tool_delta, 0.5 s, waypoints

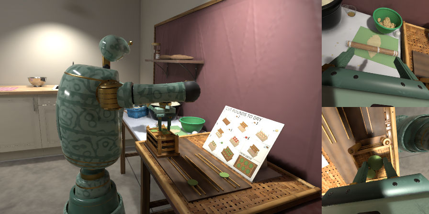R 30 374 1145, 0 100 -2, -94 -1 -35, 42. L -61 360 1586, 70 64 31, 40 1 -92, 110. Base. Camera 563, 1 21 98, 100 -3 0

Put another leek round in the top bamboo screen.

R436521529500499500499 L500500500500500500500 B500500500
